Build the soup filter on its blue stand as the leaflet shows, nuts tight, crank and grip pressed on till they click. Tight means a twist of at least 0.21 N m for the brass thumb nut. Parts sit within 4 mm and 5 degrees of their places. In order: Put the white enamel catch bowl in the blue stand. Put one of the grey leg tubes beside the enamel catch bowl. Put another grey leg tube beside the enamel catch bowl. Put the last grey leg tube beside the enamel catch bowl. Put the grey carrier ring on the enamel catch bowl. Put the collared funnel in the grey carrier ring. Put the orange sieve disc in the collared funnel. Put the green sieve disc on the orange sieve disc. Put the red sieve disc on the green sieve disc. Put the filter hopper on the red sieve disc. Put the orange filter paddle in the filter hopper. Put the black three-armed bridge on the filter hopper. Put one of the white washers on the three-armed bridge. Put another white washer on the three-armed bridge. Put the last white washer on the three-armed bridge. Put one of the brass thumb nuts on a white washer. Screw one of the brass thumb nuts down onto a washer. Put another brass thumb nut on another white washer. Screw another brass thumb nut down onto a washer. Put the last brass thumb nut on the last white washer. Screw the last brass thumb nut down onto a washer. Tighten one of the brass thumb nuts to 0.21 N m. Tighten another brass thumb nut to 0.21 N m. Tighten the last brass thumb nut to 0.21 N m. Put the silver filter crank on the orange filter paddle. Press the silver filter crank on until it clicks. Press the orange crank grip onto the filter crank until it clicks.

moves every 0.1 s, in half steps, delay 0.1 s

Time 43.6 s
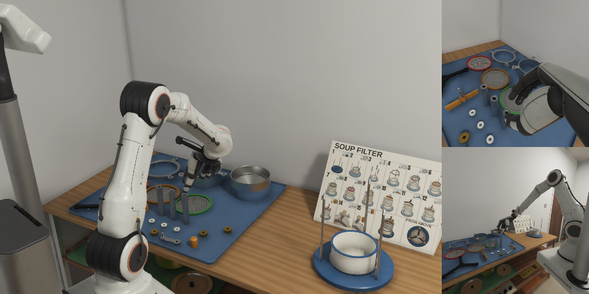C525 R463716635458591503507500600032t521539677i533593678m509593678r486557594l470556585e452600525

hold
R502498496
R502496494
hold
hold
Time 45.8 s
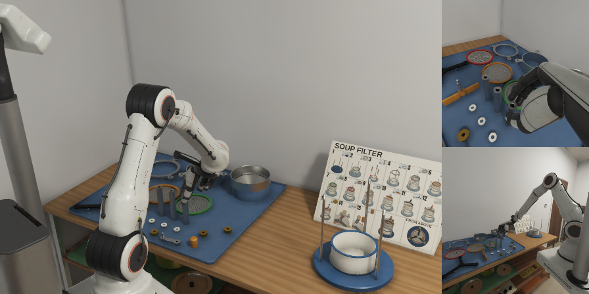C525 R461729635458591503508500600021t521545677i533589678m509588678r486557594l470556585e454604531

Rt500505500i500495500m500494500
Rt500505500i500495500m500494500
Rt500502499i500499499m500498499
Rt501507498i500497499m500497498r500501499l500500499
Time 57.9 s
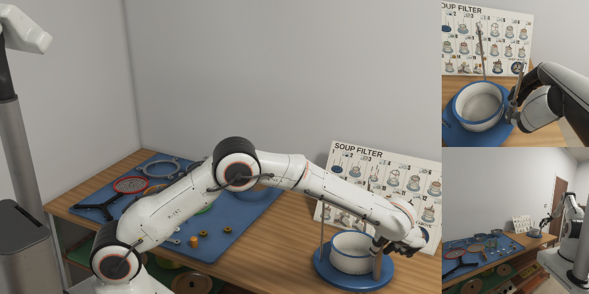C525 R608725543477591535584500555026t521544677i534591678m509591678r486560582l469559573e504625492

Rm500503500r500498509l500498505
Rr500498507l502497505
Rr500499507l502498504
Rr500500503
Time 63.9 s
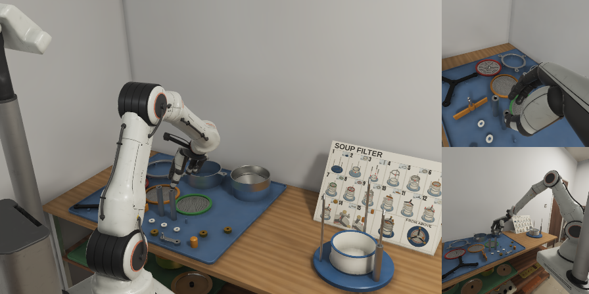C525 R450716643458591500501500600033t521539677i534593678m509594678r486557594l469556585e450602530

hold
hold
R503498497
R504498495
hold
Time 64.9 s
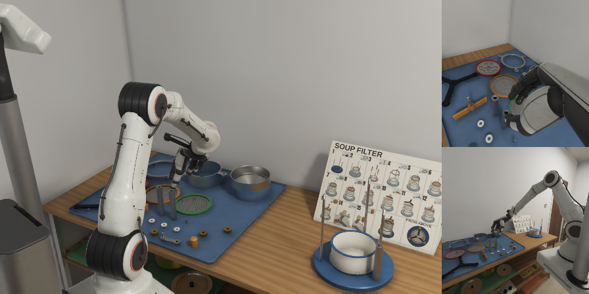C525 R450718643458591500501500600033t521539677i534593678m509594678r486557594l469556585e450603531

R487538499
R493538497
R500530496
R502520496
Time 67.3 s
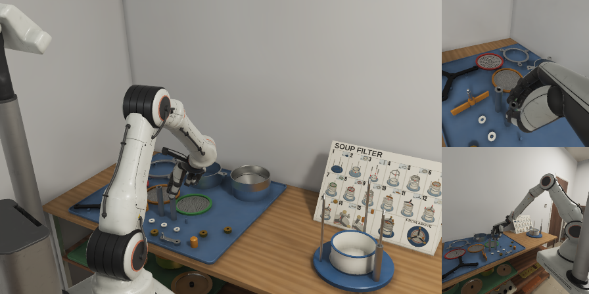C525 R448729643458591500501500600012t521548676i534581678m508583677r486558585l470558577e451606536

R499488497r499501496l500501497
R502478496
R502470496r499501497l500501497
R509452495
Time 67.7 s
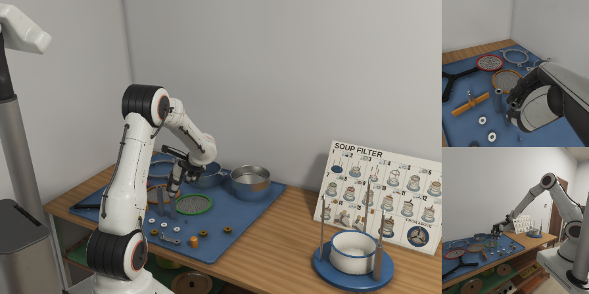C525 R448726643458591500501500600012t521548676i534581678m508583677r486558582l469559574e450605535

R524432490r500502498
R547428481500506500500
R571444471500516500500
R591456465499524502500
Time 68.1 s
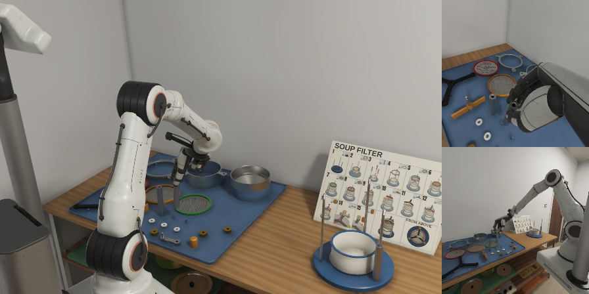C525 R455713641458591502505499600012t521548676i535581678m508583677r486560580l469559573e450601528

R606456460499526502500
R614454457498524499500
R614454457498524499500
R616452458498524499500
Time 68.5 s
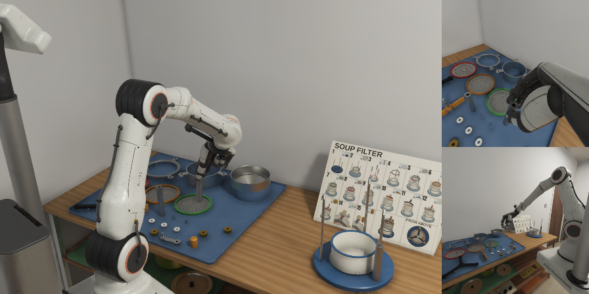C525 R482703632459590512526500597012t521548676i535581678m508583677r486560580l469559573e452597517

R614452457498524499500
R616452458499524497500
R613454459499524497500
R616452458498526499500
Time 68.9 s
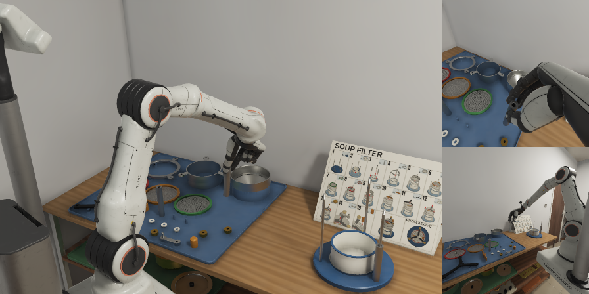C525 R507693623462590519544500590012t521548676i535581678m508583677r486560580l469559573e455596511

R613452459498526499500
R613452459499524497500
R613454459499524497500
R613454459498524499500
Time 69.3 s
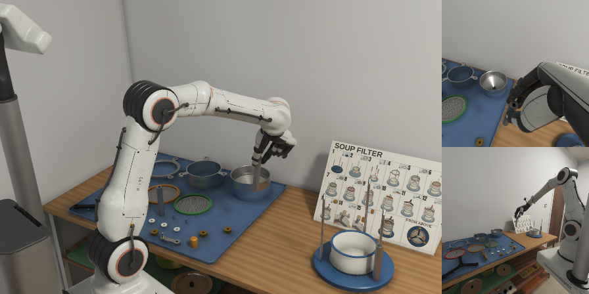C525 R529684616465590525558500582012t521548676i535581678m508583677r486560580l469559573e458596509

R613452459501526498500
R613452459501526498500
R614452457499526497500
R615452459499526497500
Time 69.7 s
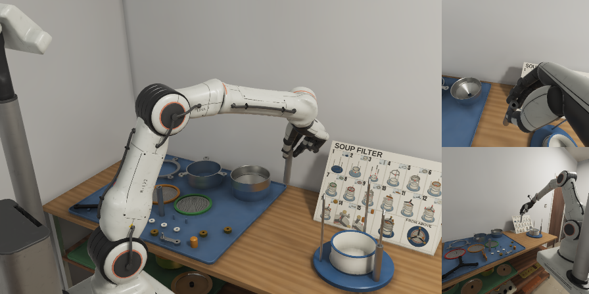C525 R554674607470590531572500569012t521548676i535581678m508583677r486560580l469559573e464598508

R612454461501526498500
R613452459501526498500
R610454460499524497500
R608454461499524497500
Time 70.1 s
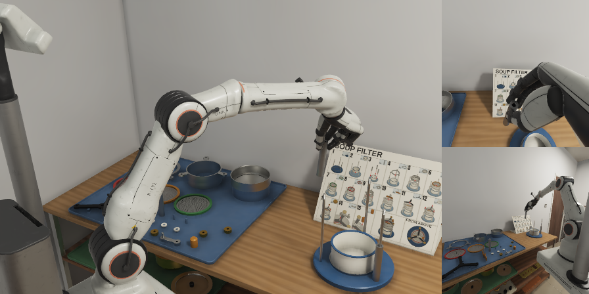C525 R582663598477590536585501553012t521548676i535581678m508583677r486560580l469559573e477604509

R602458465501524498500t503515496i497491497m500494498r500501499
R589462468501522498500
R572474474501518498500
R556488480499512497500
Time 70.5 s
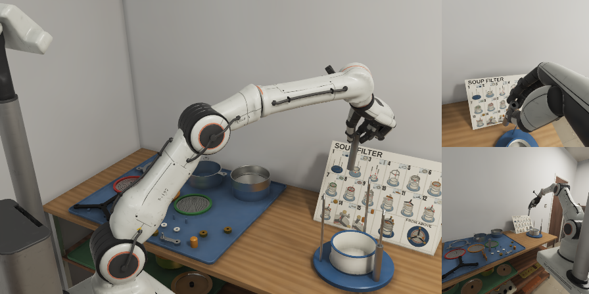C525 R602655591483590539592501539012t522548676i534581678m508582678r486561579l469559572e489613510

R548502483
R540508489
R527510492
R513506495
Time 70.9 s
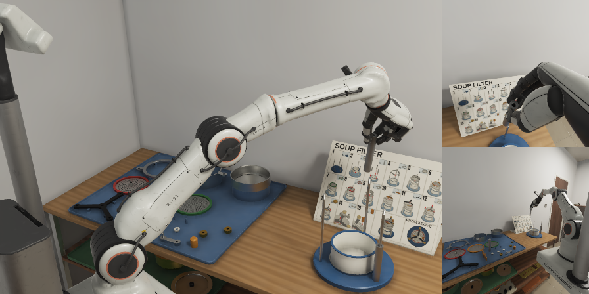C525 R611657588484591539593501537012t522548676i533581678m508582678r486561579l469559572e497622512

hold
hold
R498496499
hold
Rt501515496
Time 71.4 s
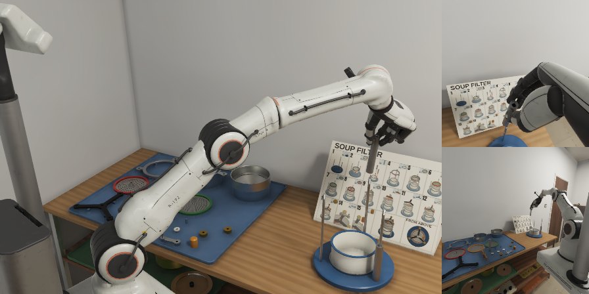C525 R612657588484591539593500537012t522548676i533581678m508582678r486561579l469559572e497622512

hold
hold
R496496500
hold
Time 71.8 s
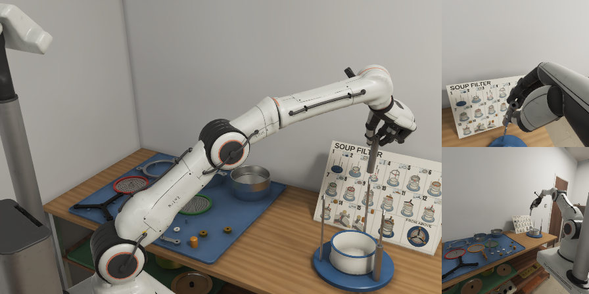C525 R612658588484591539593500537012t521548677i533581678m508582678r486561579l469559572e497622512

R496496500
hold
hold
R496498498
R497502497
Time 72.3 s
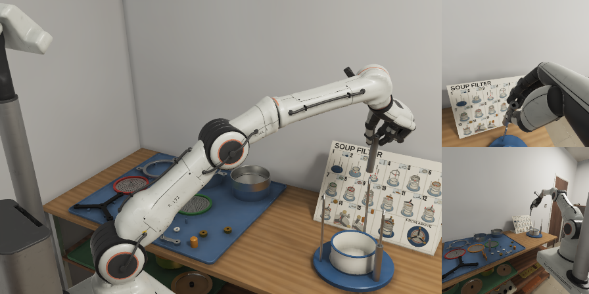C525 R612657588484591539593500537012t521548677i533581678m508582678r486561579l469559572e497622512

R496504494
R497506492
R497504492
R499504493
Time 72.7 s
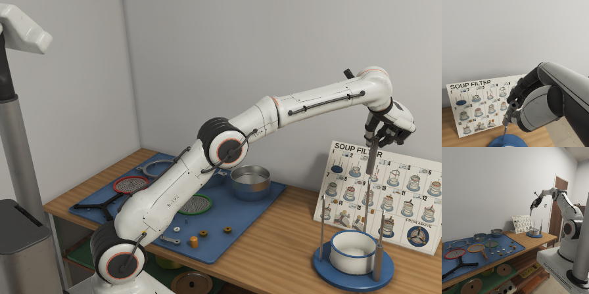C525 R612659587484591539593500537012t521548677i533581678m508582678r486561579l469559572e496621511

R496504494
R496504494
R496504494
R498506495
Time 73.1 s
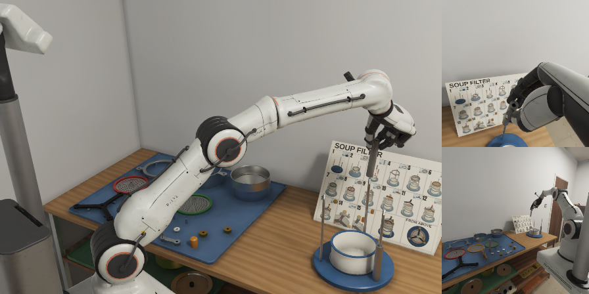C525 R611660586484591539593500537012t521548677i533581678m508582678r486561579l469559572e495620510

R498506499
R498508499
R496508500
R496506498
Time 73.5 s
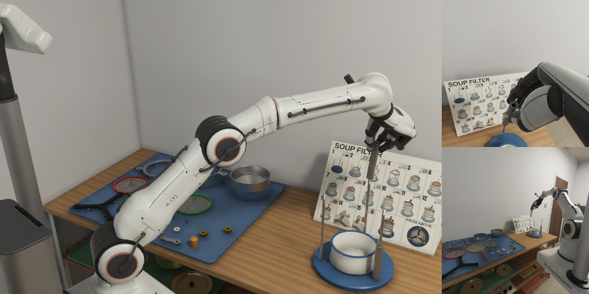C525 R612662586484591539593500537012t521548677i533581678m508582678r486561579l469559572e495619510

R496504498
R498506499
R498506499
R496506498
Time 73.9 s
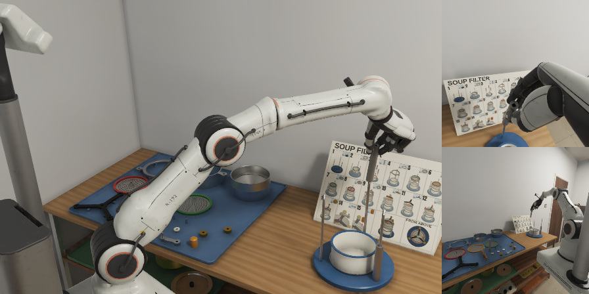C525 R612664586484591539593500537012t521548677i533581678m508582678r486561579l469559572e495619510

R496506498
hold
hold
hold
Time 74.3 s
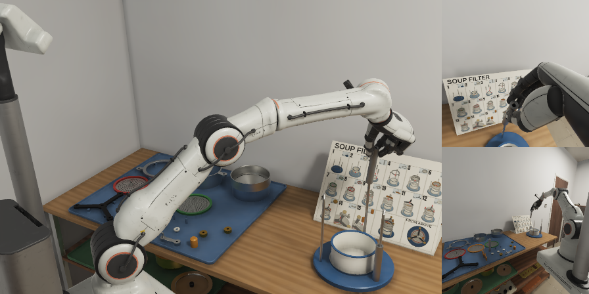C525 R611666586484591539593500537012t521548677i533581678m508582678r486561579l469559572e495619510

R495508502
R493520506t500515495m500495498
R490534509
R490544509
